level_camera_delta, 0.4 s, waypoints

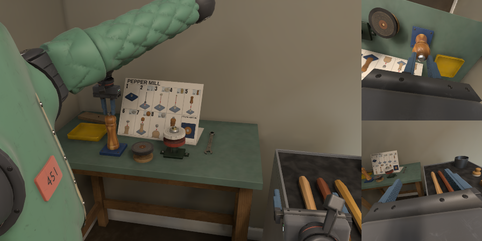R 273 432 520, 22 7 97, 97 -8 -21, 110. L -322 521 1212, -1 100 0, -98 -1 21, 28. Base. Camera 721, 0 42 91, 100 1 0

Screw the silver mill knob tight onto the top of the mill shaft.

R499500500500500500500 L500501499500501500482 B500500500
